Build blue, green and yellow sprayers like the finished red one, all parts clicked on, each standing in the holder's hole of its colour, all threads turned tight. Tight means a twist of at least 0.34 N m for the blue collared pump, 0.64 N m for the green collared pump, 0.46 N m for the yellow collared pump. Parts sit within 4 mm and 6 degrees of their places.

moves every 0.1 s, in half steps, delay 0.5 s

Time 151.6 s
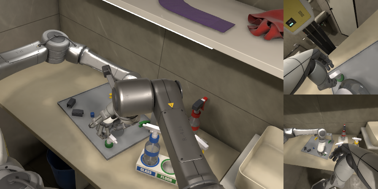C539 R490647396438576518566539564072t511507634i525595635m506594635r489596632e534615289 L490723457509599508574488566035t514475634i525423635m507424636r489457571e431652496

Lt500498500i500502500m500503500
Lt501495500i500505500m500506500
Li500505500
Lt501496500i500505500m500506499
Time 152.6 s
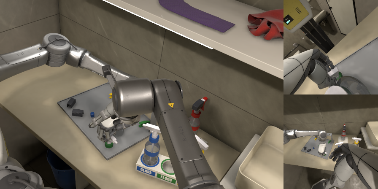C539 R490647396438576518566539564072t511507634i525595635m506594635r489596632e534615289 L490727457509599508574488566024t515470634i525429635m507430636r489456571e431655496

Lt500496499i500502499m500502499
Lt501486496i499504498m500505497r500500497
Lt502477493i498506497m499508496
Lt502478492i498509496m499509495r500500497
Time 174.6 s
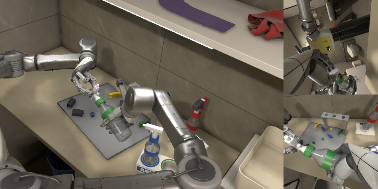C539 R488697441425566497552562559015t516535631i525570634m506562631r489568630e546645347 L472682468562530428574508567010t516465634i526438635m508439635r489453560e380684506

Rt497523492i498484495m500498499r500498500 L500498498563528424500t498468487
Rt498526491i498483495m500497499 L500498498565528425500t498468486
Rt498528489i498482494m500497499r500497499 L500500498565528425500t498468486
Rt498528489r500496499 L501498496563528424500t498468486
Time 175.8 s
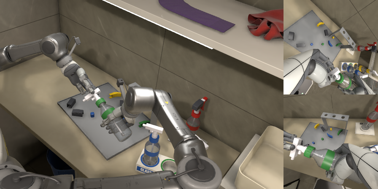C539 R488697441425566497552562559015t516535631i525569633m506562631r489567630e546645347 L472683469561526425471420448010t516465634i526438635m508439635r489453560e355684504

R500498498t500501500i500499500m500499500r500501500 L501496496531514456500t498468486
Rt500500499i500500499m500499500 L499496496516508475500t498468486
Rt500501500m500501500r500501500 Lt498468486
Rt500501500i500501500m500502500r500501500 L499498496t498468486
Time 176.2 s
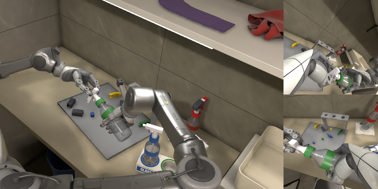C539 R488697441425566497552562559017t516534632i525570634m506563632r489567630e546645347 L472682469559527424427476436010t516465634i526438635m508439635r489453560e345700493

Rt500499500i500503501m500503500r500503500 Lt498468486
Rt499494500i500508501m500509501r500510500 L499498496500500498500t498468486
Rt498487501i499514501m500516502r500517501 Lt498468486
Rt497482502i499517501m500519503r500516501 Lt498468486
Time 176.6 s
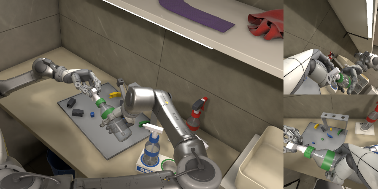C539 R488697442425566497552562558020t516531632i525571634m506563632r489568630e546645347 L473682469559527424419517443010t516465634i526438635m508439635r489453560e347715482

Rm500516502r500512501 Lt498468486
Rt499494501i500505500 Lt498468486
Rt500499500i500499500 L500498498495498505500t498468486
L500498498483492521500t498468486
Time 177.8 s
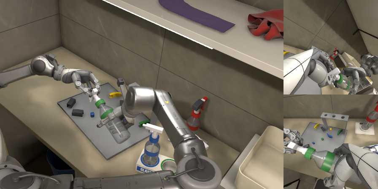C539 R488697442424565497552563558060t512513634i524589635m506589635r489590631e546645347 L473682469560525424425485436010t516465634i526438635m508439635r489453560e344703491

L497496495438474574500t498468486
L497496493438474574500t498468486
L497496493437474576500t498468486
L499496494435474575500t498468487i496515494
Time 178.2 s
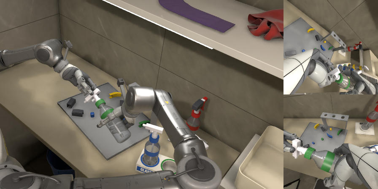C539 R488697442424565497552563558060t512513634i524589635m506589635r489590631e546645347 L472683469562523425463425446010t516465634i526438635m508439635r489453560e352685503

Rt500503500i500498500m500498500r500498500 L499496494436474573500t498468487
Rt501506500i500494500m500494500r500494500 L500496492436474571500t498468486
Rt501509500i500491500m500491500r500491500 L501496494441476567500t498468486
Rt502510500i500489500m500489500r500489500 L501496496455482551500t498468486
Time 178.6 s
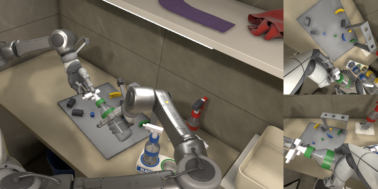C539 R488697442425566497552563558060t512513634i524589635m506589635r489590631e546645347 L471683469565524428520403485010t516465634i526439635m508439635r489453560e364676509

Rt502510500i500489500m500489500r500489500 L501496496472488533500t498468486
Rt501509500m501495500r500495500 L499498496486494515500t498468486
Rt500502500i500502500m501495500r500495500 L499500496500500500500t498468486
Rt500497500m500495500r500495500 L499500496515506481500t498468486
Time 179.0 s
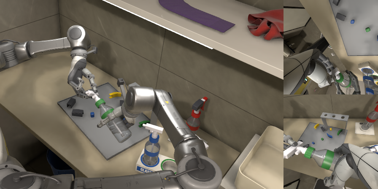C539 R488697442424565497552563558056t513515634i524587635m506587635r489588631e546645347 L471683468565527429565432533010t516465634i525438635m508439635r489453560e375676509

L499498498529512464500t498468486
Rm500495500r500494500 L499500498543518448500t498468486
Rm500495500r500494500 L500500498554524436500t498468486
Rm500495500r500494500 L500500500559526432500t498468486
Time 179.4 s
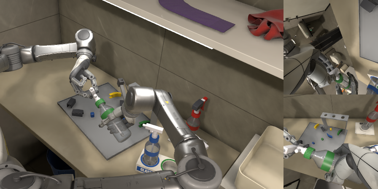C539 R488697442424565497552563558032t515527634i524575636m506574635r489575632e546645347 L471682468564529429576462553010t516465634i525438635m508439635r489453560e379678508

Rm500495500r500500499 L500498500559524432500t498468486
Rm500495500 L500498500557524431500t498468486e461512493
Rm500495500r500502500 L500498500556524435500t498468486
Rm500495500 L502498500550522442500t498468486
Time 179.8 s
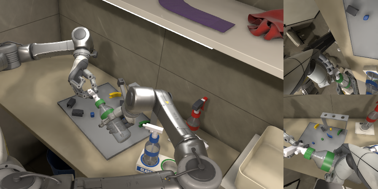C539 R488697442424565497552563558034t514524634i524579636m506569635r489570632e546645347 L471683468565527429567436537010t516465634i525438635m508439635r489453560e376677509

Rt500504500i500498500m500499500 L500498498542518450500t498468486
Rt503528492i499485496m500494496r500496499 L500498498534514459500t498468486
Rt506547480i498473491m499488492r500493498 L500498498531512462500t498468486
Rt507552471i498470488m499484490r500490497 L500498498529514464500t498468486
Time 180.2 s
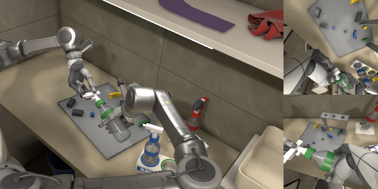C539 R488697442424565497552563558031t514524634i524579636m506563635r489567631e546645347 L472683468564525427528404492010t516465634i525438635m508439635r489453560e367677509

Rt505544476i498477491m499485492r500489496 L499498496529514466500t498468487
Rt504540479i498479493m500487494 L499498496526510469500t498468487i498517493
Rt504540479r500492497 L499498496520508476500t498468487
Rt504542478m500489495 Lt498469486i497516493
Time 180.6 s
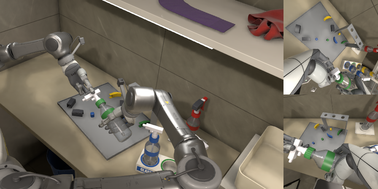C539 R488697442424565497552563558022t515529633i524575635m507559635r489568631e546645347 L472683469563524426488409460010t516464634i525438635m508439635r489453560e359680506

Rt504543477r500495499 L499500496501502496500t498468486
Rt504543477 Lt498468486
Rt504543477 Lt498469487m498516492
Rt503543477 L497498495500500498500t498469487
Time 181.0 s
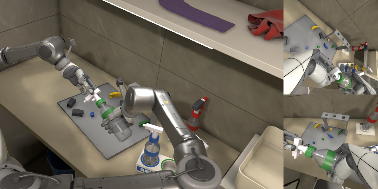C539 R488697441425566497552562559009t517536630i524567632m505555631r489564629e546645347 L472683469562524425463425445010t516464634i526438636m508439635r489453560e352685503

Rt503543477r501495499 L499496496509504488500t498469487
Rt503543477 L499496496518508477500t498469487
Rt503543478 L499498496523512472500t498469487
Rt502543478r501494498 L499498496525512471500t498469487
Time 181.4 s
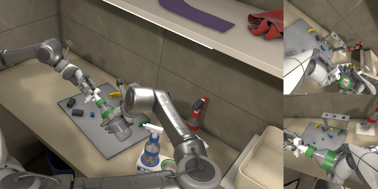C539 R488697441425566496552562559010t516535630i524567632m503555631r488563629e546645347 L473683469562524425457430442010t516464634i526437635m508438635r489453560e351687502

Rt502543478m503490496 L499498496526512469500t498469487
Rt502543478 L499498496524512469500t498469487
Rt502543478m501490496r501495499 L499498496521510472500t498469487
Rt501543478m498491496r500495499 L501498496515506479500t498469487
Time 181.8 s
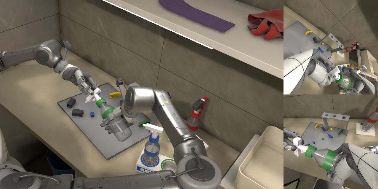C539 R488697442425566496552562559009t516535630i524567632m503554631r488563629e546645347 L473683469562524425450439439010t516464634i526437635m508438635r489453560e349689501

Rt501543478 L499500496507504489500t498469487
Rt501543478m500489495 L499498496t498469487
Rt501543478m499490495 Lt498469487
Rt501543478 Lt498469487
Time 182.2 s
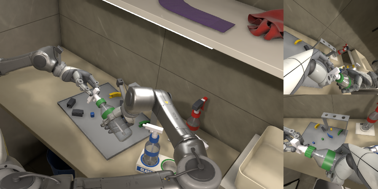C539 R488697441425566497552562559010t516535630i524567632m508555632r489563629e546645347 L473683469560525424433464435010t516464634i526437635m508438635r489453560e345696496

Rt499529488i499487496m499494497r500496499 Lt498469487
Rt499507498i500497499m500499499r500499500 Lt498469487
Rt500499500i500501500m501500500r500501500 Lt498469487
Rm501501500 Lt498469487
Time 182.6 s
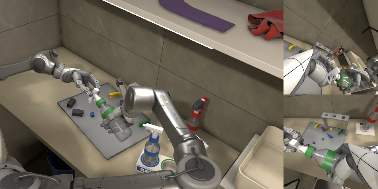C539 R488697442425566497552562559010t516535630i524567632m507556632r489563629e546645347 L473682469560525425428476435010t516464634i526437635m508438635r489453560e344699494

Rr500501500 Lt498469487
Rt500502499i500501500m500501500r500501500 Lt498469487
Rt500500499i500503500m500504500r500504500 Lt498469487
Rt499493501i500511502m501511501r500511501 Lt498469487
Rt498486503i500518503m501515502r500517501 Lt498469487
Rt497482503i500518502m501521502r500518501 Lt498469487
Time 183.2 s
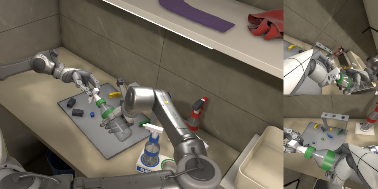C539 R488697442425566497552562558016t516531631i524569632m508557633r489565629e546645347 L473682469560525424428475435010t516464634i526438635m508438635r489453560e344699494

Rt497486502i500515501m500518502r500514501 Lt498469487
Rt499493501i500507500m500516501 Lt499469487
Rt500499500m499509500 Lt499469487
Rt500501500i500499500m498505500 Lt499469487
Ri500498500 Lt499469487
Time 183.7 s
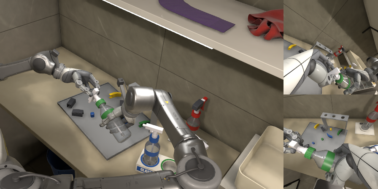C539 R488697442425566497552562558033t515525632i525580634m508567633r489576630e546645347 L473683469560525424428475435010t516464634i526438635m508438635r489453560e344699494

Ri500497500 Lt499469487m498517492
Ri500497500 Lt499469487
Ri500497500 Lt499469487
Lt499468487i497514494m495517491
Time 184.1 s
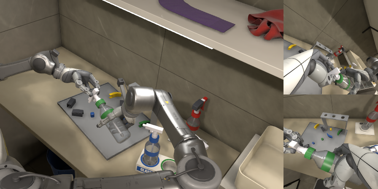C539 R488697442424565497552563558063t512511634i525594635m508587635r489590631e546645347 L473683469560525424428475435010t516464634i526438635m508438635r489453560e344699494

Lt499468486
Lt499468486
R499500498 L499498496492496508500t499468487i497515494m500515493
R497500497 L499498496483492521500t499468486
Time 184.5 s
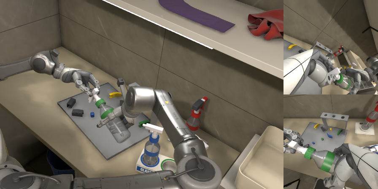C539 R488697442424565497552563558062t512512634i525591635m507589635r489590631e546645347 L473683469560525424428475435010t516464634i526438635m510438635r489453560e344699494

R497500495 L499498496471486536500t499468486m502514493
L499498498457480552500t499468487
L499498498451476562500t499468486
Rt500501500 L497498497448474566500t499468486m499515492
